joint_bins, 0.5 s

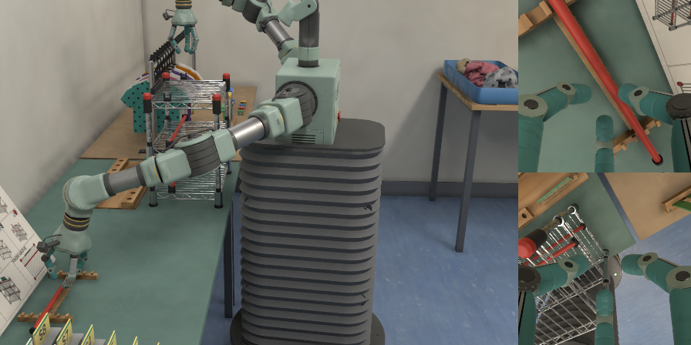R joints 136 41 -123 64 -109 133 -66, 520 -379 454, 0 0 -100, -82 -57 0, 36, tips 0 -26 147, 22 13 147, -23 13 147. L joints 79 63 -96 48 -98 68 -29, 549 640 63, 28 3 -96, 95 11 29, 30, tips 0 23 147, 19 -11 147, -20 -12 147. Torso joints 278. Base. Camera -152 1899 850, 16 -92 -35, -99 -17 0

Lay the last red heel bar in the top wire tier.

128 128 128 128 128 128 128 65 128 128 128 128 128 128 128 128 128 126 126 128 126 129 127 128 54 128 128 128 128 128 128 128 128 128 128 128 128 128
